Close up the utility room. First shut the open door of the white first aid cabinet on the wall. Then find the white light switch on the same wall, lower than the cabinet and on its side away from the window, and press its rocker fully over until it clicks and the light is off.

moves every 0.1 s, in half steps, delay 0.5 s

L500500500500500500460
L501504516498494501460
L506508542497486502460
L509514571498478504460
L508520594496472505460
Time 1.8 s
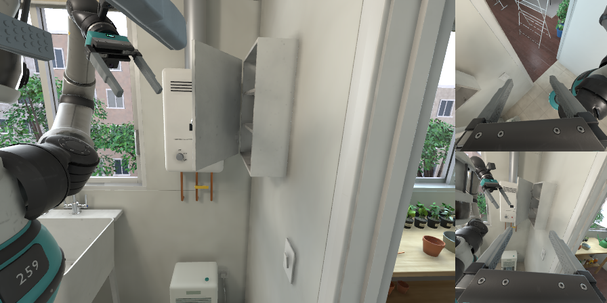C512 R482489287516507598599494484080e471550211 L457495364559574467442511420080e389503413

L507524606495468506460e500542514
L505528610495468506460e474532498
L502530610496470505500e449518479
L498532610498472504500e441510470
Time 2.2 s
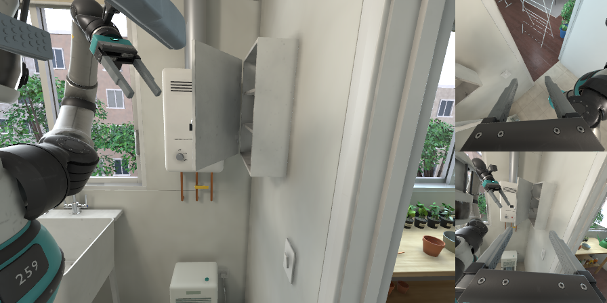C512 R482489287516507598599494484080e471550211 L458496371561574471447510415054e389505414

L493536611498472504500e459514479
L492540609498474501500e477524491
L494548605498478501500e485526496
L492552602498480501500
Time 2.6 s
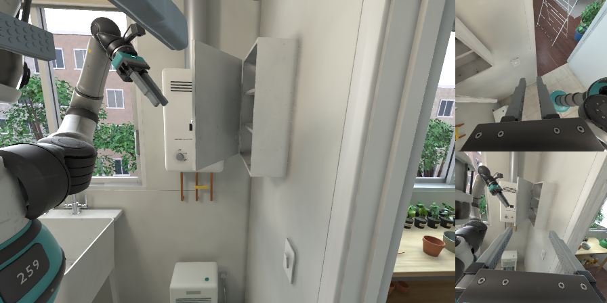C512 R482489288516507598599494484080e471550211 L459502394563575481467504406018e388513416

L493558597498482501500
L497566592497486499500
L504574587499488498500
L508578579499490498500
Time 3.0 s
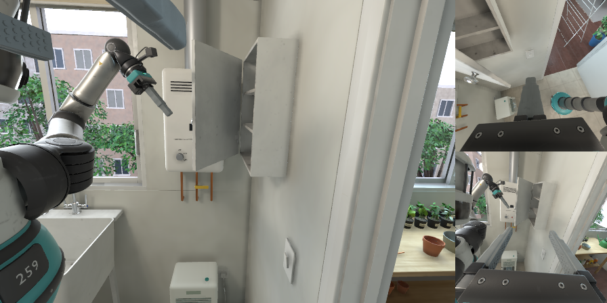C512 R482489287516507598599494484080e471550210 L458510417564576491486500401000e380517412

L516578566
L523576552501496497500
L529568536
L533556521501498497500
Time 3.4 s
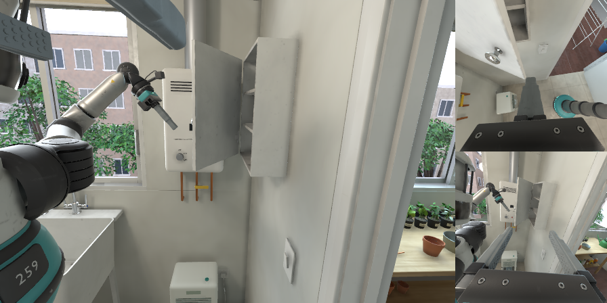C512 R482489287516507598599494484080e471550210 L457524438565576496497498400000e378524412

L538538506
L537522494501500497500
L534510486
L531502481501498497500
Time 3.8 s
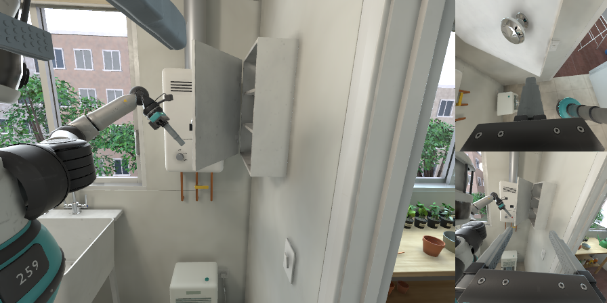C512 R482489287516507598599494484080e471550210 L461541451566575498501497400000e378530413

L531500479501498497500e508506504
L534500479501498497500
L543500478501498497500
L554500476501496497500
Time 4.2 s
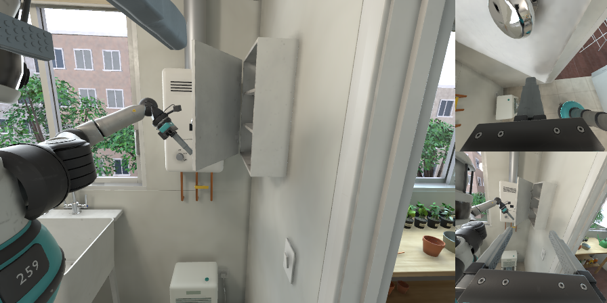C512 R482489288516507598599494484080e471550210 L469549452568574498501497400000e380532414

L560500474502496496500
L565498475502496496500
L567498478502494496500
L568500483503494498500
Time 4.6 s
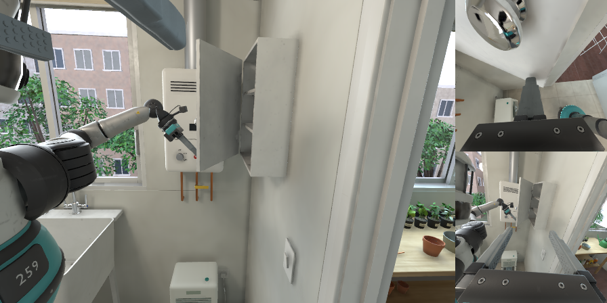C512 R482489288516507598599494484080e471550210 L477549447569572499502497400000e382532415

L563500486504494499500e547494519
L557500488503494501500e548500518
L549500491503494501500
L541500496503494501500
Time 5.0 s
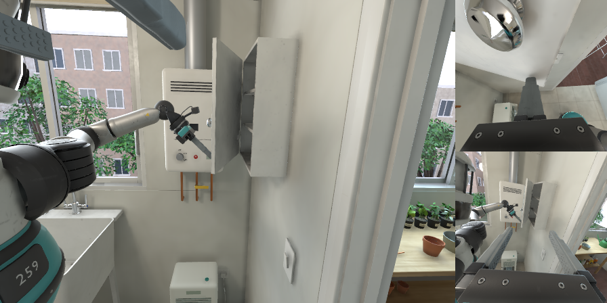C512 R482489287516507598599494484080e471550210 L490549442571571503505498400000e387530418

L533498499503496501500
L528500498503496501500
L519500499
L509500499
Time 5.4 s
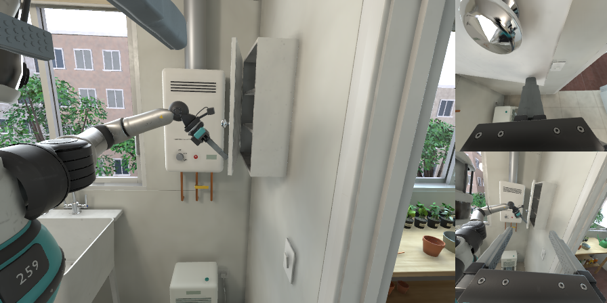C512 R482489287516507598599494484080e471550210 L504549439571570508510501400000e397529422

hold
hold
L497502499
L487518495499502503500
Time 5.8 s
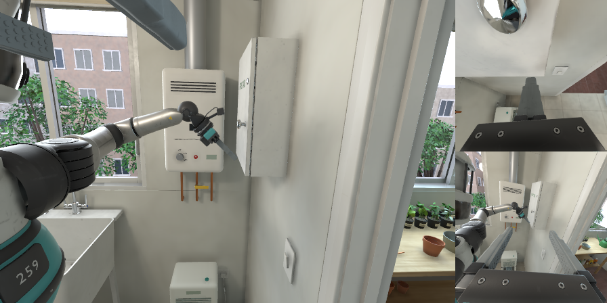C512 R482489287516507598599494484080e471550210 L511549438570571511513503401000e405528424

L475540488499502506500
L475564478498502508500
L483582468498502508500
L499592460497504507500
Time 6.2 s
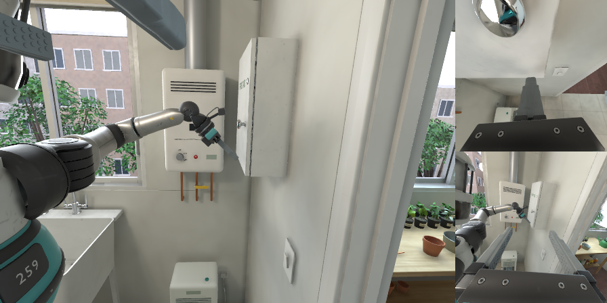C512 R482489287516507598599494484080e471550210 L512549438570570512513503401000e406528424

L513594455497504507500
L526590453498502508500
L535586452499502506500
L542584452499502506500
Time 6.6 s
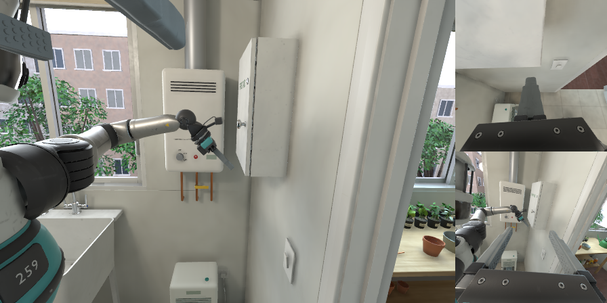C512 R482489287516507598599494484080e471550210 L507560434567574510512503401000e401528423

L548580453499502506500
L555576456498502504500
L557574456498502504500
L562572456
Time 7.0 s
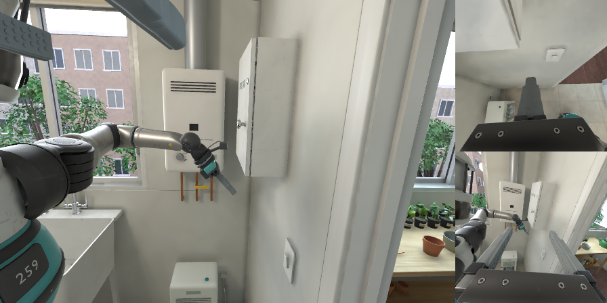C512 R482489288516507598599494484080e471550210 L511580424563577507509502400000e404528424

L565568456
L565564461501500502500e587530479
L561562466499500503500
L557550473
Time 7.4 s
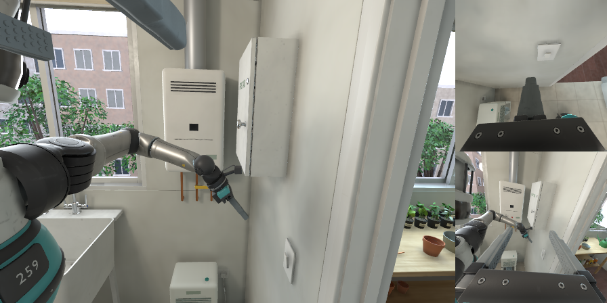C512 R482489287516507598599494484080e471550210 L522598414560580505507501400000e419531426

L544542482
L536528492
L527520496
L516510499
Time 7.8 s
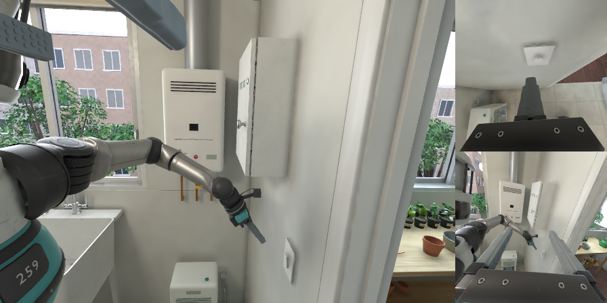C512 R482489288516507598599494484080e471550210 L536613405559581505507501400000e439539423

hold
L498500501
hold
hold
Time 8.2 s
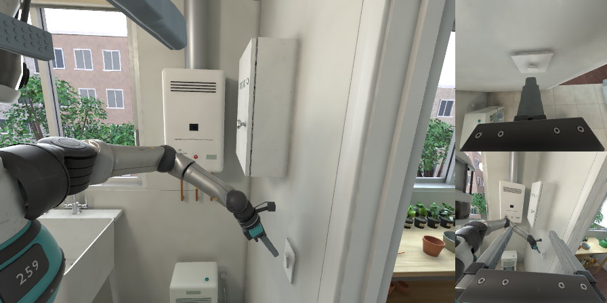C512 R482489287516507598599494484080e471550210 L545621401559581504507500400000e451544418

hold
L503500501
L506500498
L508500497
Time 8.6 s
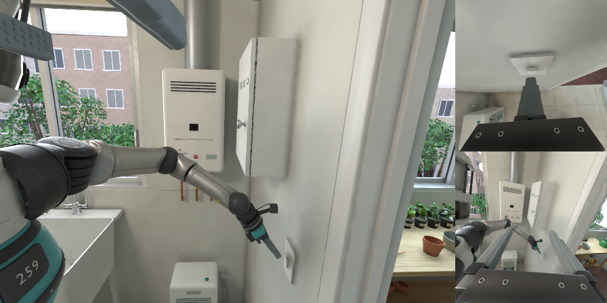C512 R482489287516507598599494484080e471550210 L547622401559581504507500400000e453545416

L509500499
L511500498
L511500498
L509500499
L509500499
L509500499
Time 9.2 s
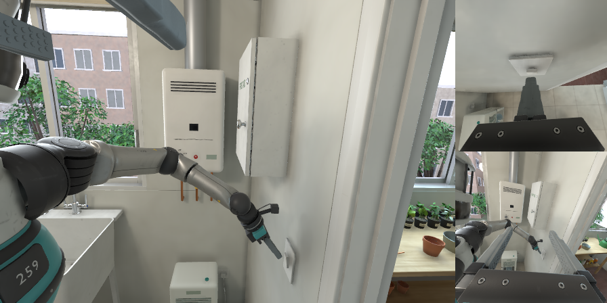C512 R482489287516507598599494484080e471550210 L548622401559581504507500400000e453545416

L510500500
L510500500
L507500500
L500500500
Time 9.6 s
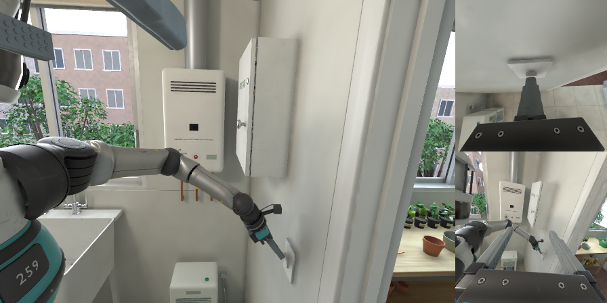C512 R482489287516507598599494484080e471550210 L550622401559581504507500400000e455546415

hold
hold
hold
hold
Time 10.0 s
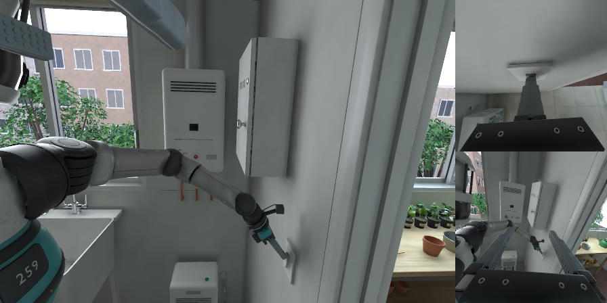C512 R482489287516507598599494484080e471550210 L552622401559581504507500400000e457546414

hold
L480498499
L457494498500500500540
L438486498500500500540
L428480498500500500540
L427478499500500500540
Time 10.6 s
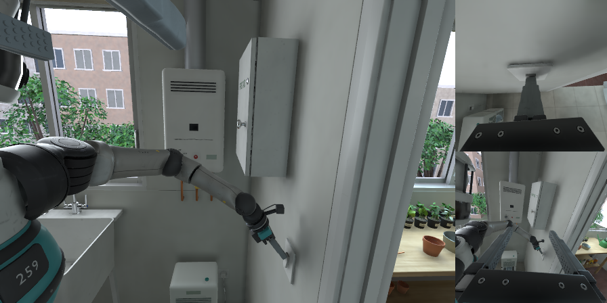C512 R482489287516507598599494484080e471550210 L552622401559581504507500400000e457546414

L432478496500500500540
L439480496500500500540
L447482497498500501540
L460486498498500501532
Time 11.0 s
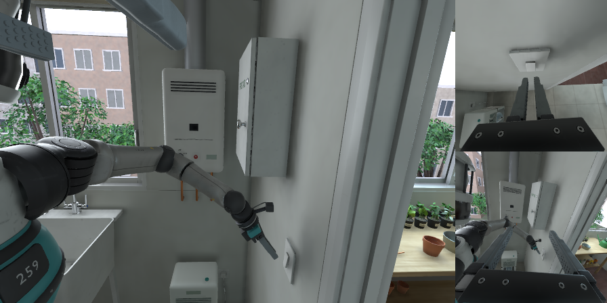C512 R482489287516507598599494484080e471550210 L541620400559581505507500400016e450544418

L473492499
L487496499
hold
hold
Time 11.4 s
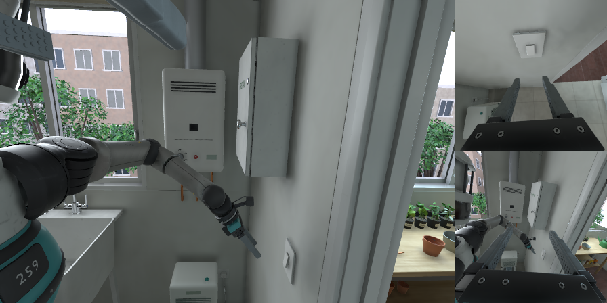C512 R482489287516507598599494484080e471550210 L527615399559580505507500400052e436540423

hold
hold
hold
hold
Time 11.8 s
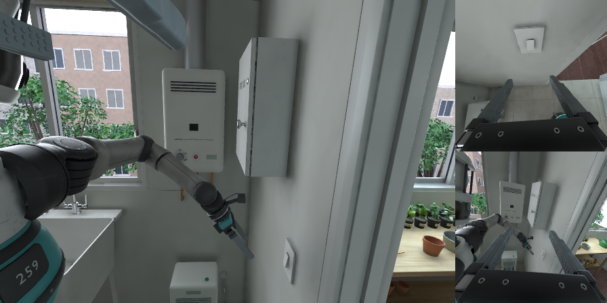C512 R482489287516507598599494484080e471550210 L522613399559581504507500400080e431538425

hold
hold
hold
hold
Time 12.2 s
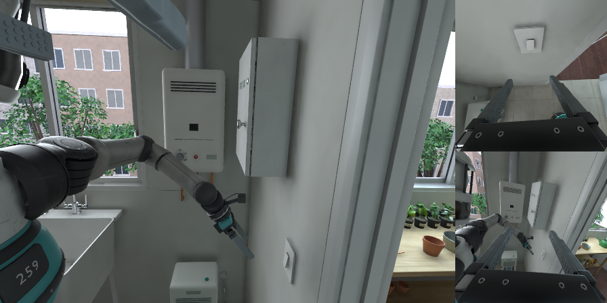C512 R482489287516507598599494484080e471550210 L522613399559581504507500400080e431538425

hold
hold
hold
hold
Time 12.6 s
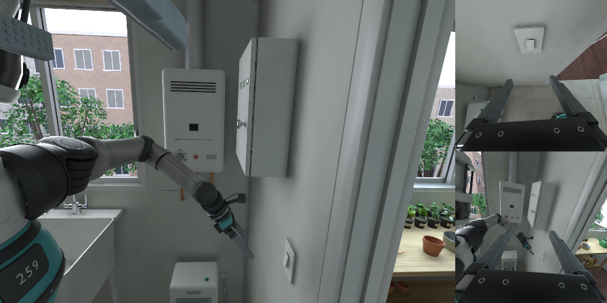C512 R482489287516507598599494484080e471550210 L522613399559581504507500400080e431538425

done
